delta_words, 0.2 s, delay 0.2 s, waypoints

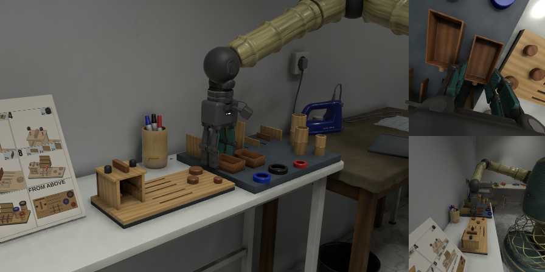R 41 338 969, -1 100 0, -70 -1 -71, 46. Camera 377, 1 28 96, 100 -2 0

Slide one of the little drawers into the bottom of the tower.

R right 0 tipaway 0 close 10
